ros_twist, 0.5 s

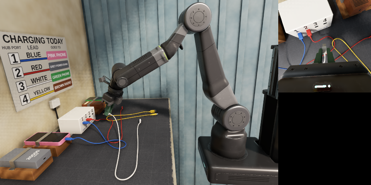R 628 -7 71, 42 -13 -90, -27 -96 1, 15. Base. Camera 329 733 371, 17 -95 -26, -99 -16 -7

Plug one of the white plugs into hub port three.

twist: {linear: {x: 0.087, y: -0.004, z: -0.023}, angular: {x: 0.00, y: 0.00, z: 0.52}}
gripper: {position: 0.000}
cmd_vel: {linear: {x: 0.000, y: 0.000}, angular: {z: 0.000}}
